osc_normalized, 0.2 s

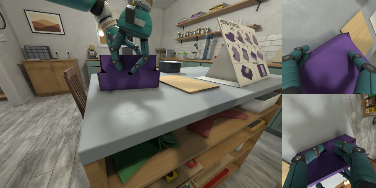R 506 -26 215, 12 25 -96, 21 94 27, 26, tips 0 -23 145, 12 21 147, -12 21 147. L 648 -44 210, 4 -46 -89, -48 -79 39, 104, tips 0 61 146, 12 -59 147, -12 -62 147. Base. Camera 194 -16 250, 91 -16 -38, -17 -98 0

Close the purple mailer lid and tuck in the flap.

[0.033, 0.001, 0.003, 0.003, 0.013, 0.005, 0.57, 0.000, 0.000, 0.000, 0.000, 0.000, 0.000, 0.000, 0.000, 0.000, -0.004, 0.001, 0.018, -0.031, -0.009, -0.003, -0.65, 0.000, 0.009, -0.001, 0.000, -0.007, 0.001, 0.000, -0.013, -0.003, 0.000, 0.000, 0.000]
